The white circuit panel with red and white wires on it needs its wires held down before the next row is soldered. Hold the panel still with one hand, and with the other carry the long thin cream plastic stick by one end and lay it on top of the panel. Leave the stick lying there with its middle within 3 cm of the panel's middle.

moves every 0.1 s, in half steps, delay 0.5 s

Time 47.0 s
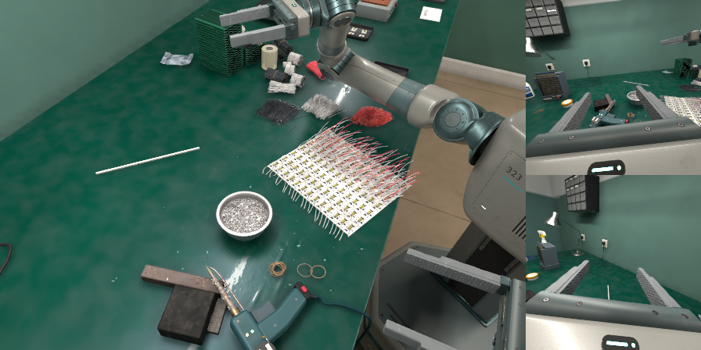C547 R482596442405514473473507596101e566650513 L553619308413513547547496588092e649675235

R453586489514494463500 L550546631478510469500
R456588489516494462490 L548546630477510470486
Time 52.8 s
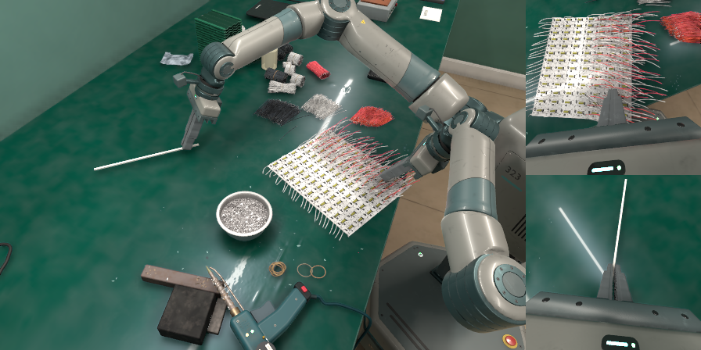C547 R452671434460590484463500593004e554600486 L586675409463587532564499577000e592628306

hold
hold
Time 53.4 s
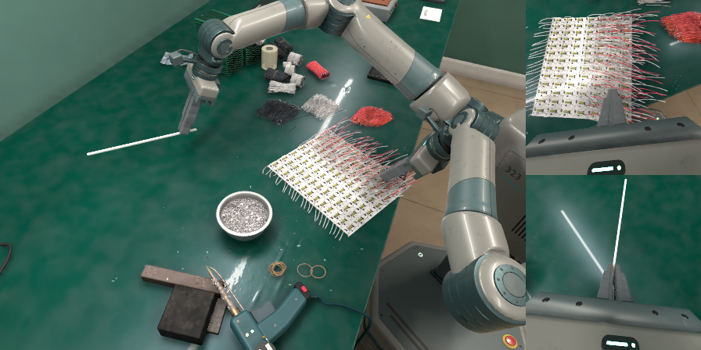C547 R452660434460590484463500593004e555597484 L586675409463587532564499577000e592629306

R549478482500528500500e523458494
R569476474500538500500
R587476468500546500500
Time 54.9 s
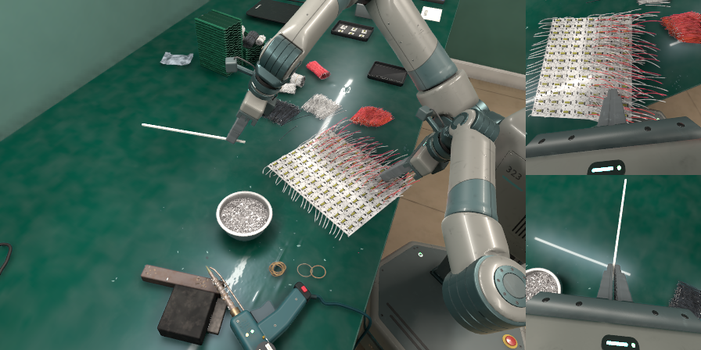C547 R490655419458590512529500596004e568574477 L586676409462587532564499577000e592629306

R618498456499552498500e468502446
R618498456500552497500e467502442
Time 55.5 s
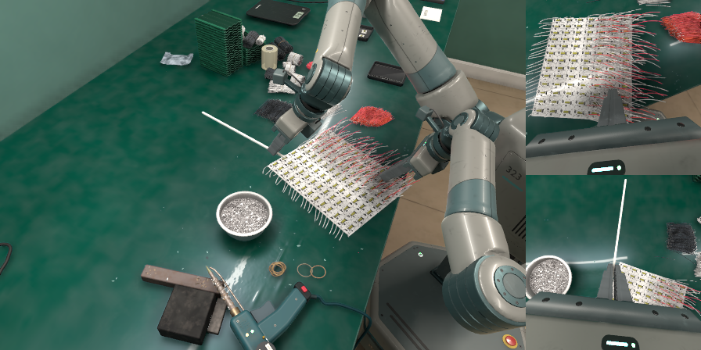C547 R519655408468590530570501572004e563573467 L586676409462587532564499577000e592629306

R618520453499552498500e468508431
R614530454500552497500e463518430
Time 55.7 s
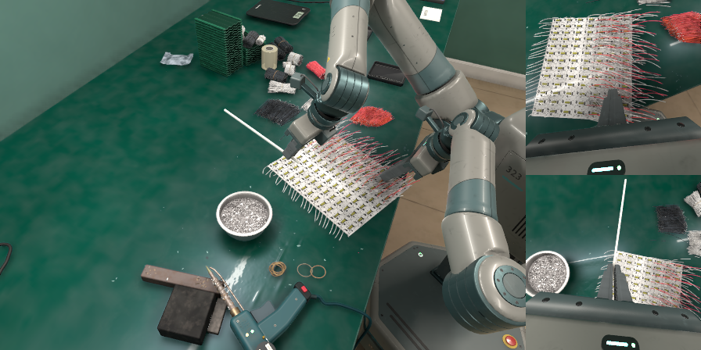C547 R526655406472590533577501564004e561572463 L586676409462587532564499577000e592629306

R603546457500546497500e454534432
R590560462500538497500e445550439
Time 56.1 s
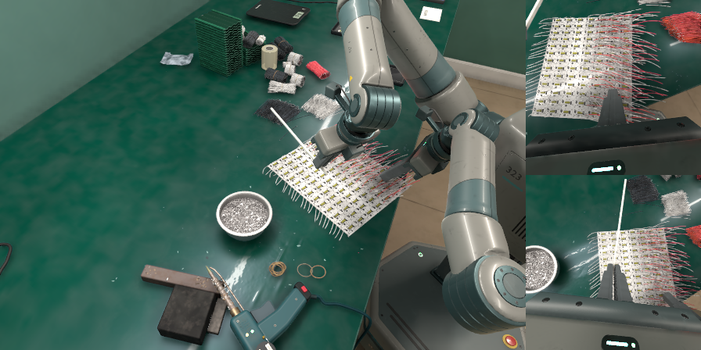C547 R544656398482590540592501539004e558571451 L586676409462587532564499577000e592629306

R524558491e463544476
R512546496e476530486
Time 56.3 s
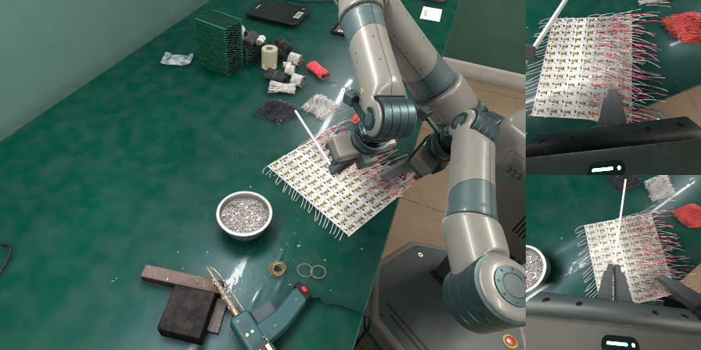C547 R553658395487590542597501526004e555573446 L586676409462587532564499577000e592629306

R506532498e484520490
R503524498e488516491
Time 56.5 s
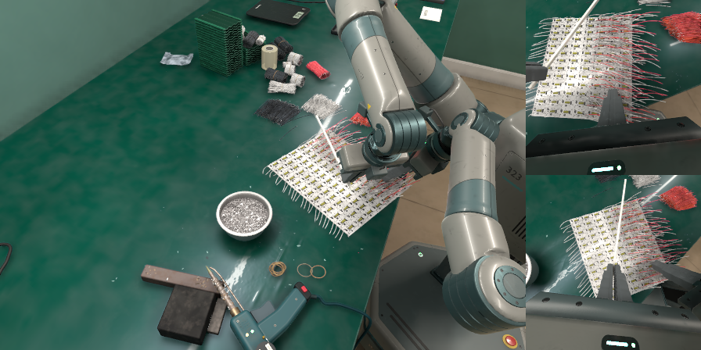C547 R560663392492590543599501516004e550577441 L586676409462587532564499577000e592629306

hold
hold
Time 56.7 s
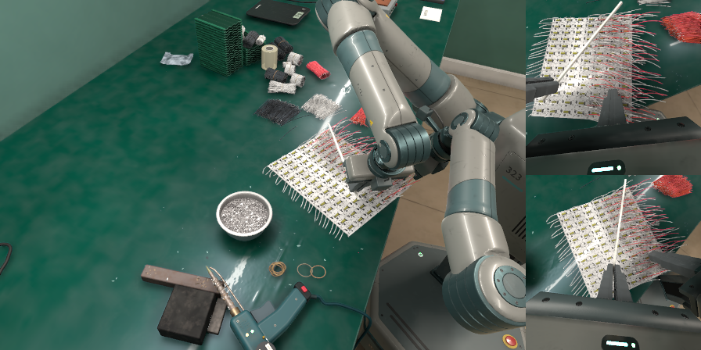C547 R563669390494590543599500512004e547581439 L586676409462587532564499577000e592629306

hold
hold
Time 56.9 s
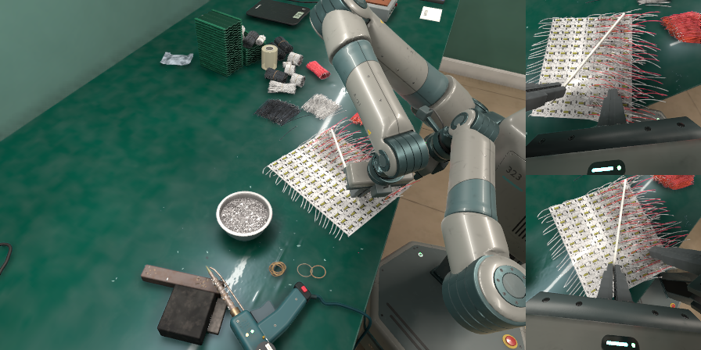C547 R564673390495590543599500511004e546582438 L586676409462587532564499577000e592629306

hold
hold
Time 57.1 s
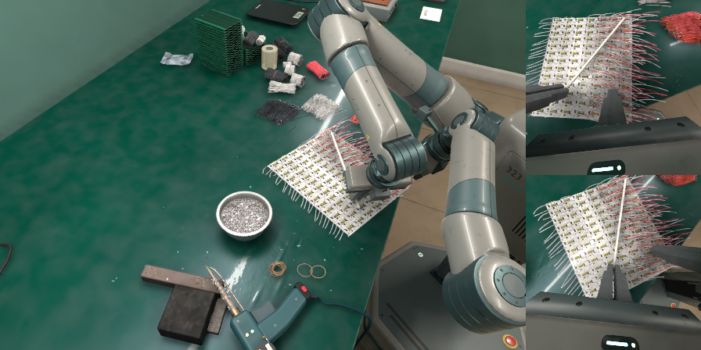C547 R564675390495590543599500511004e545583437 L586676409462587532564499577000e592629306

R502500499
hold
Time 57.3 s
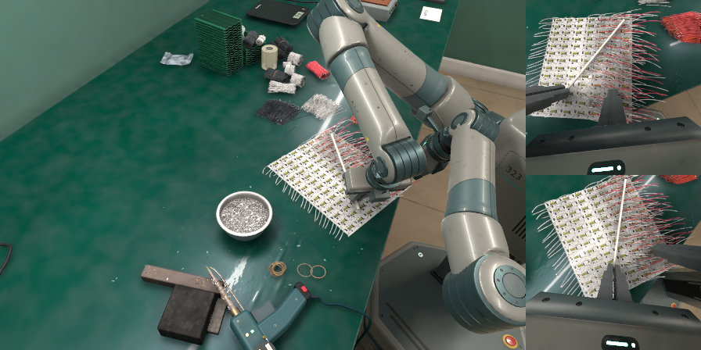C547 R564675390495590543599500511004e545583437 L586676409462587532564499577000e592629306

hold
R502502499
R502504499498500501518
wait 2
R503498500500500500500
hold
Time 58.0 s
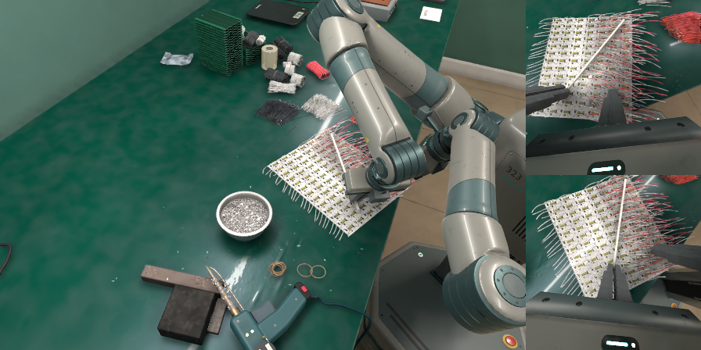C547 R564675390495590543599500511004e545583437 L586676409462587532564499577000e592629306

R503488500
R502476499500500500503
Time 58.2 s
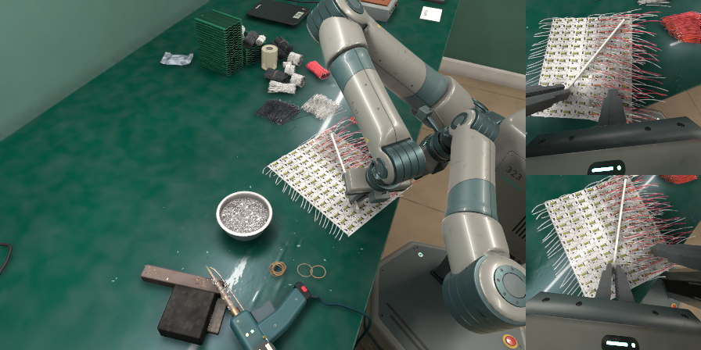C547 R564676390495590543599500511022e545583437 L586676409462587532564499577000e592629306

R496452498 L504496499
R489430499500500500516 L504484499498500501513
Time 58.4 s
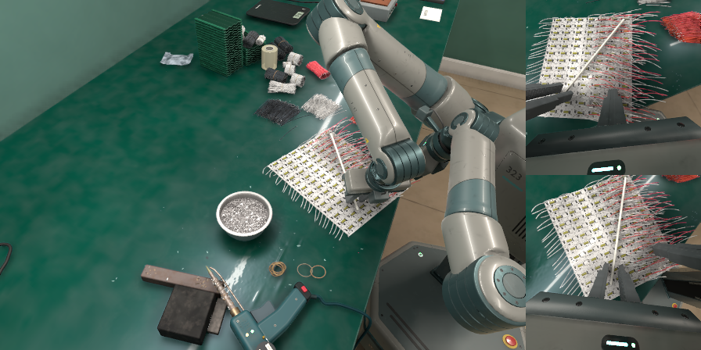C547 R564676390495590543599500511022e545583437 L586676409462587532564499577000e592629306

R472408497e521478530 L508462497
R455398495500500500514e518482529 L512436493500500500527
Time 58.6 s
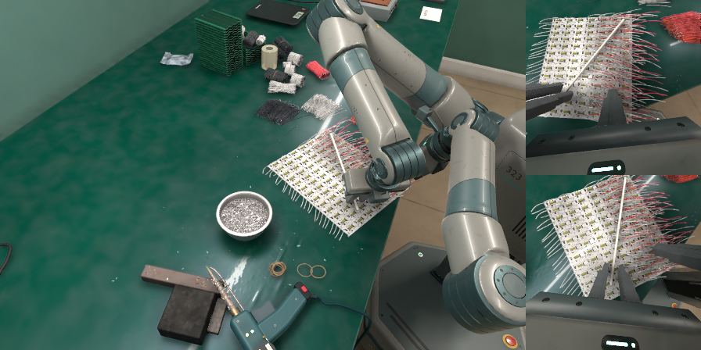C547 R564676390495590543599500511022e545583437 L586676409462587532564499577000e592629306

R444404493e513488523 L520414484
R438422493501500502515e508494514 L528402478500500500527
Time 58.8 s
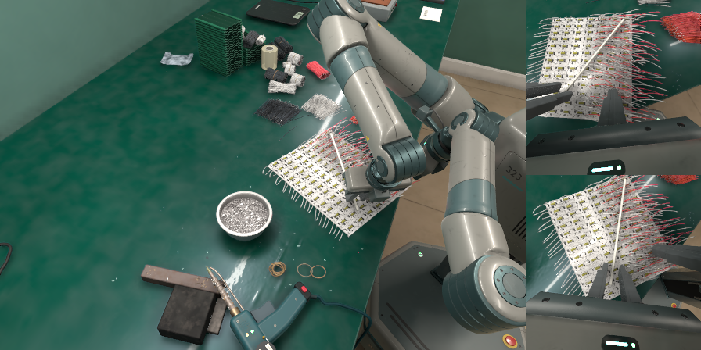C547 R563673390495590543599500511025e546582438 L586676409462587532564499577000e592629306

R447444494 L535406473
R459464497 L536418472500500500521
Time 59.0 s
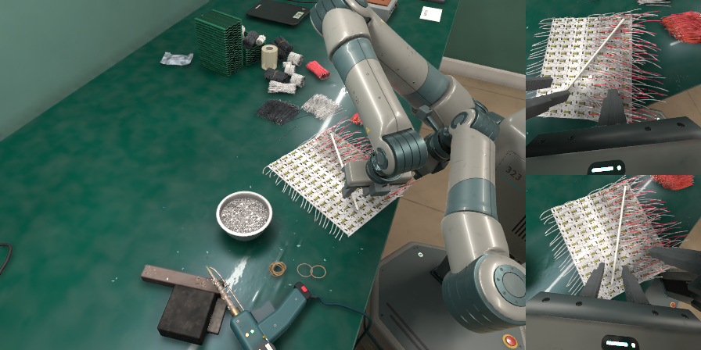C547 R562666390495590543599500511041e548580440 L586674408462587532564500577002e592627306

R476480499 L531438475
L524458481
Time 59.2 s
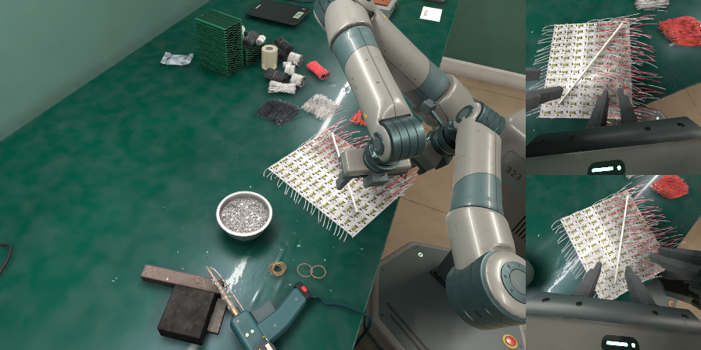C547 R556657389496591542599500511068e549578443 L588666407463587532564499577041e593624306

L515476490
hold
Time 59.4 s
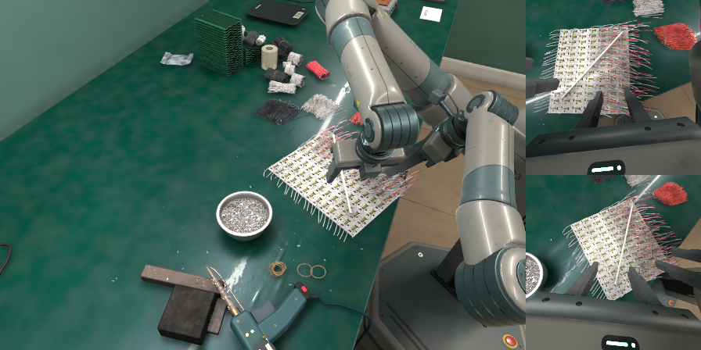C547 R552653389496590542599500511070e550578444 L590660405462587532564500576049e594618304

hold
hold
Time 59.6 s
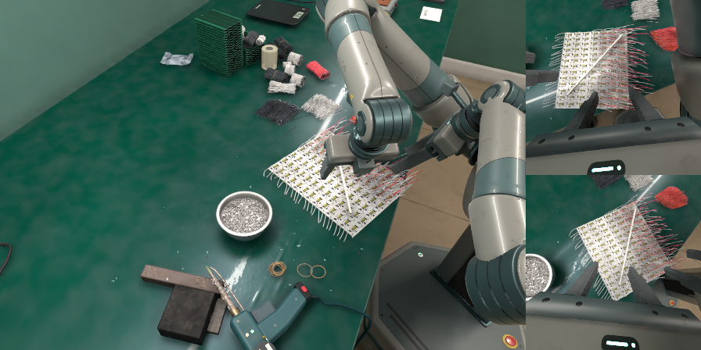C547 R549651389495590543599500511070e550578444 L592654403462587532564500576070e596615303

hold
hold
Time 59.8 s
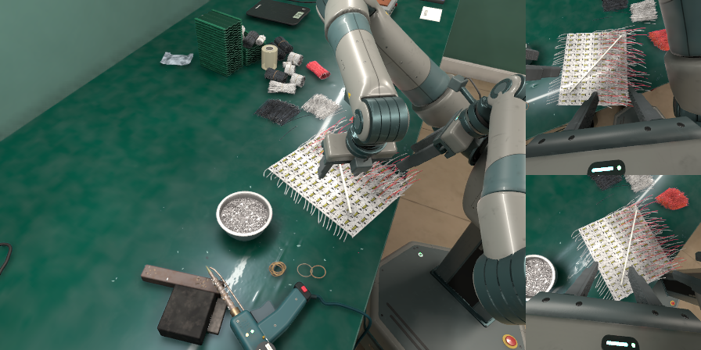C547 R549651389495590543599500511070e550578444 L594652402462587532564499576070e596613302

hold
hold
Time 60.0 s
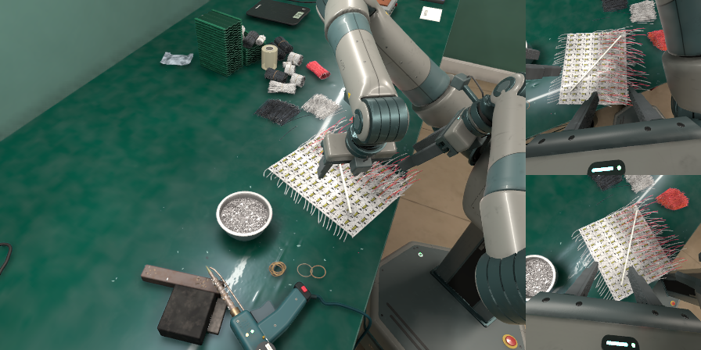C547 R549651389495590543599500511070e550578444 L594651402463587532564499576070e596613302

hold
hold
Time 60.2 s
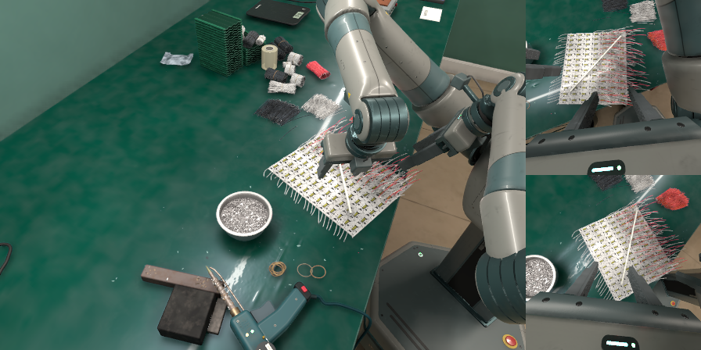C547 R549651389495590543599500511070e550578444 L594651402463587532564499576070e597613302

hold
hold
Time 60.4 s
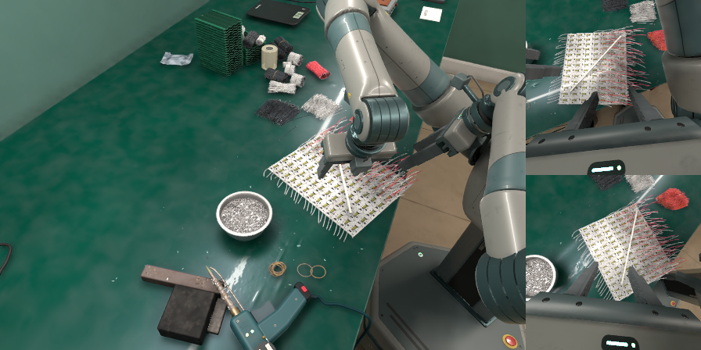C547 R549651389495590543599500511070e550578444 L594651402463587532564499576070e597613302

hold
hold
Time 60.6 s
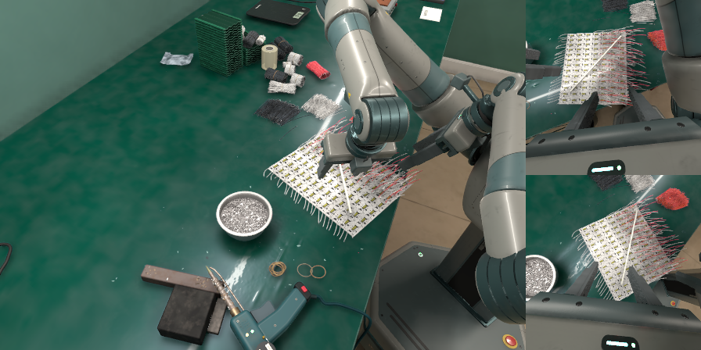C547 R549651389495590543599500511070e550578444 L594651402463587532564500577070e597613302

hold
hold
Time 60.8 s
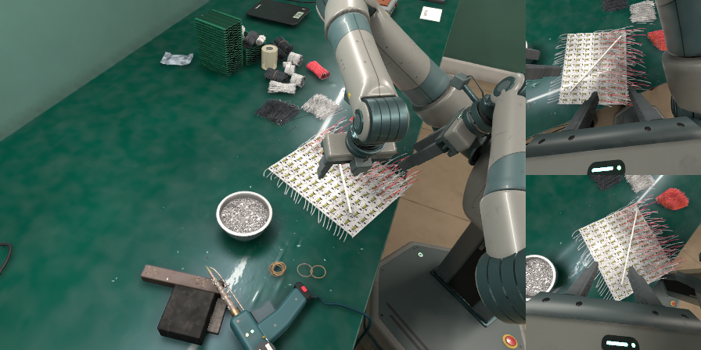C547 R549651389495590543599500511070e550578444 L594651402463587532564500577070e597613302

done
